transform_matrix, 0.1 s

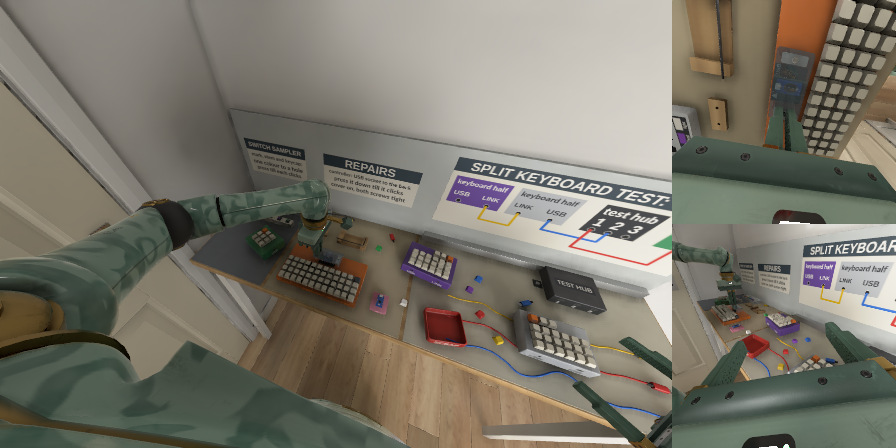R 350 -366 165, 65 76 -9, 75 -61 24, 110. L 474 224 51, 0 1 -100, -100 5 0, 5. Base. Head 21 47. Camera 116 28 598, 64 24 -73, 36 -93 0
right matrix: -0.123 0.752 0.647 0.350 0.226 -0.614 0.756 -0.366 0.966 0.240 -0.094 0.165; gripper: 0.110
left matrix: -0.050 -0.999 -0.002 0.474 -0.999 0.050 0.006 0.224 -0.006 0.003 -1.000 0.051; gripper: 0.005
base: 0.000 0.000 0.000
head: 0.363 0.821

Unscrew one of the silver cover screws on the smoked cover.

right matrix: -0.123 0.752 0.647 0.351 0.226 -0.614 0.756 -0.366 0.966 0.240 -0.094 0.165
left matrix: -0.041 -0.999 -0.001 0.475 -0.999 0.041 0.006 0.223 -0.006 0.001 -1.000 0.051; gripper: 0.000
head: 0.362 0.821
